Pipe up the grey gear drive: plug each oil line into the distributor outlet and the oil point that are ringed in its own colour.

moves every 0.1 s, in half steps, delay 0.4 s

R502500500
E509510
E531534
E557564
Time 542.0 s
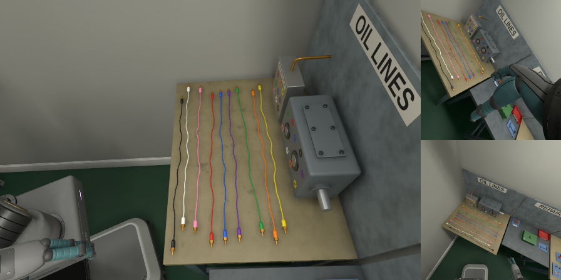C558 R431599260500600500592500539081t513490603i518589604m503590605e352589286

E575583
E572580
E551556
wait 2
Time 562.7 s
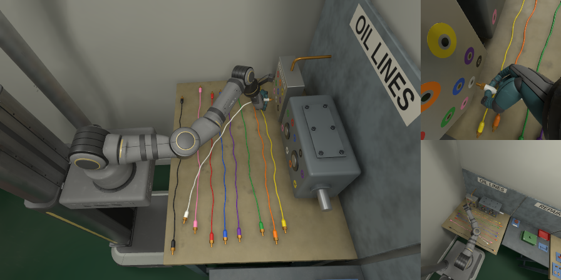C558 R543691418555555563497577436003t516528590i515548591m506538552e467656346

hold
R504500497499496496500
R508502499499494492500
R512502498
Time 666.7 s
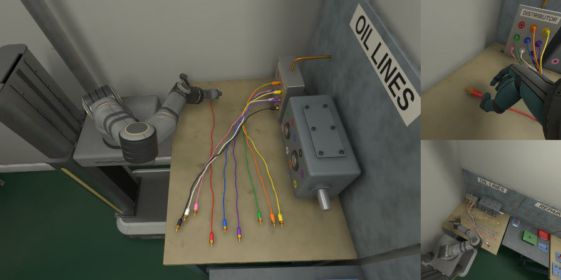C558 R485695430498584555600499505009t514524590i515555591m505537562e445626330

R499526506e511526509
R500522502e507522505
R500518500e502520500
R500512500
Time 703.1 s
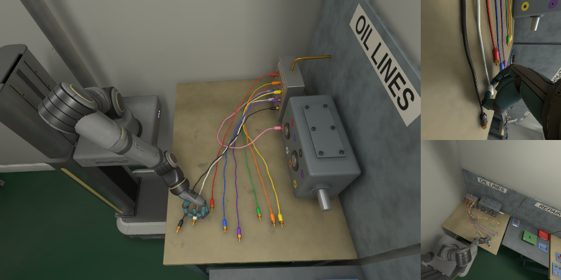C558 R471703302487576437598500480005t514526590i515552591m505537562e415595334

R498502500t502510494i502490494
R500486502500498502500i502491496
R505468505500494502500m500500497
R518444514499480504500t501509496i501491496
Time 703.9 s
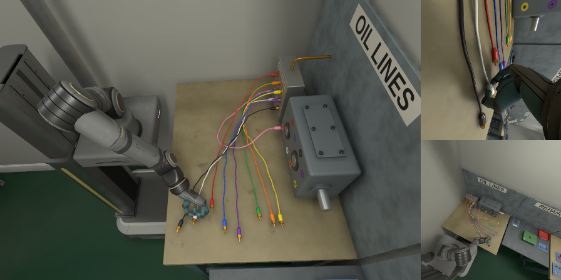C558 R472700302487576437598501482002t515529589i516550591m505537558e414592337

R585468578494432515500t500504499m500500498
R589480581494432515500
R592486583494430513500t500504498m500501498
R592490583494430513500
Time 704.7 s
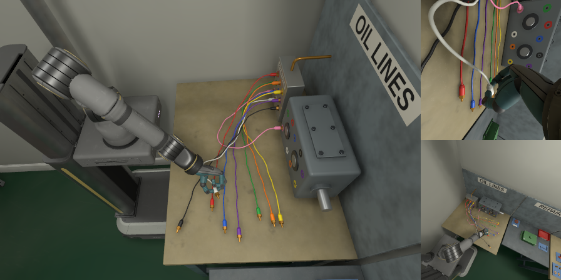C558 R491687320517573434592513538002t514528590i515550591m506537553e414585348

R592502583494430515500t501509496i502492495
R591506581494430515500i502491495
R593510579494430515500
R596514572494432513500t501510496i501490495
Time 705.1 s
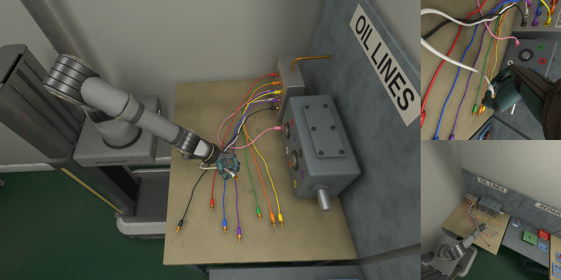C558 R506686333535572441571521567003t514529590i515550591m506538552e419587345

R597518566494434513500e584576483
R594522554493438511500
R584526541495446511500
R568526525497462506500
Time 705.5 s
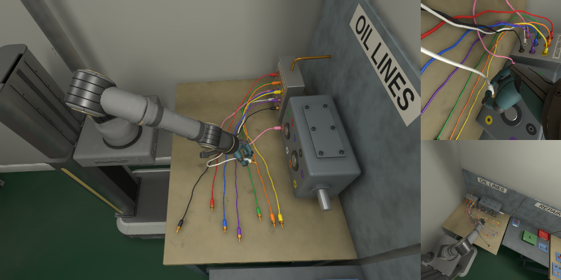C558 R521686346549574454540528587002t514529590i516550591m506538552e428594341

R552522513
R533516506
R516508502t502508496i502491495
Rt501505498i501494497
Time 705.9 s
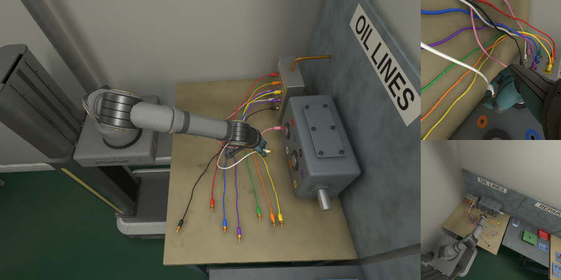C558 R537690356557577471503533594002t514529590i515550592m506538552e444609338

R502500500500500500500t501504498i501495497
hold
hold
Ri501495498
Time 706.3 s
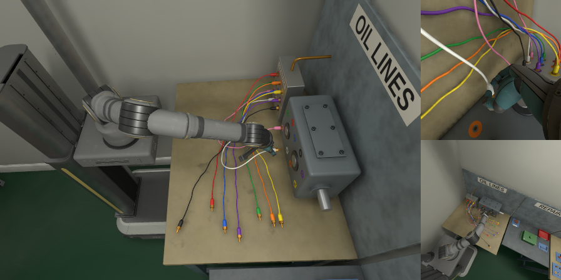C558 R542693358558577474497534594002t514529590i515550592m506538552e447613339

hold
R512500496500500502500
R522502495499500504500
R526502495
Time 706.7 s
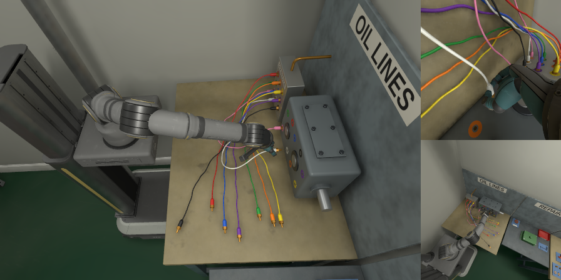C558 R542693358558577474497534594003t514529590i515550591m506538552e447613339

R524502499
R518500500
R516498500
R514498500
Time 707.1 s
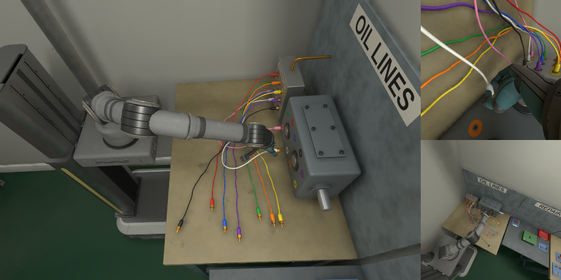C558 R543693357558577474497534594003t514529590i515550592m506538552e449614340

R512500500
hold
hold
Rt500505498i501495497
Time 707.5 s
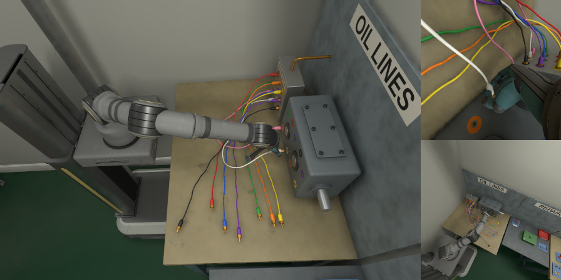C558 R547693357557578474496534594003t514529590i515550592m506538552e451617341

Rt500506498i501494497
Rt500507497i501493496
Rt500508496i501492495
Rt500511495i502489494m500500501
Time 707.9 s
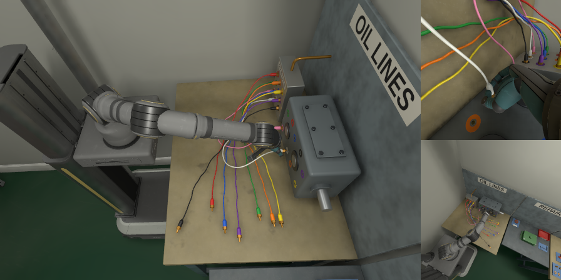C558 R548693357557578474496534594003t515528590i515549592m506538552e452618342

R508498499t502517491i504484490
R512498498t502518490i504483489
R516498498t502519489i504483488
R518498496
R520496495
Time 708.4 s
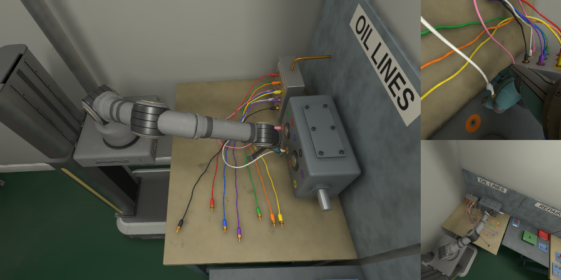C558 R548693357557578474496534594002t515529590i515549591m506538552e452618342

R522496497
R524498497
R522498495
R522496495
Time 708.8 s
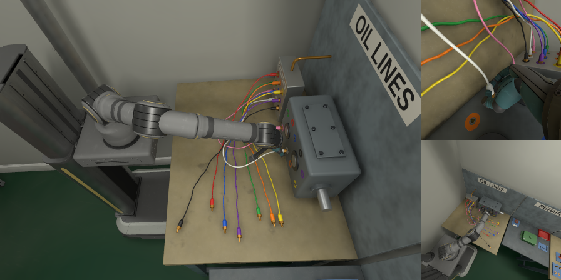C558 R549693357557578474496534594002t515529590i515549591m506538553e454619343

hold
hold
hold
hold
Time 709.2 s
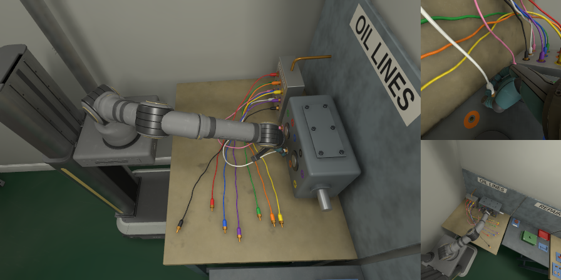C558 R551693357556578474496534594001t516530590i516549591m506538553e455621343

R510496499t500508496i502490495
R506496499t500499500i500499500
R500498500i499501500
R492498499t499498500i499501500
R480488503t499498500i499501499
R467474506502504500500t500497501i500502499
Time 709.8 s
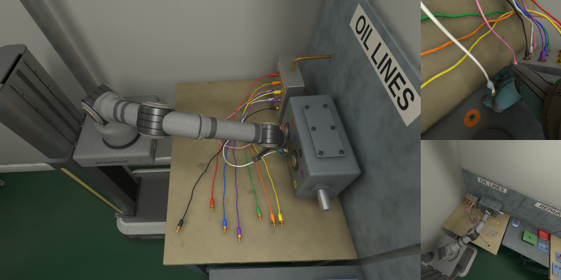C558 R552693356557578474496534594000t517531589i516550591m506538553e455621344

R448462507503516496500t500496500i500503499
R431458499505534493500t500498500i500503500
R424462474507550489500t499498500m500499504
R427470447508562487500t498498501i499502500m500499506
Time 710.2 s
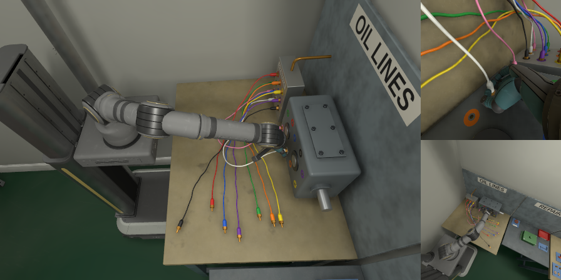C558 R551693357557578474496534594004t517528589i515552592m506538553e454620343

R437480421510568485500i499501500m500499506
R451484406510570485500t498498501m500500505
R462488396510570485500
R470488393510570485500m500500502
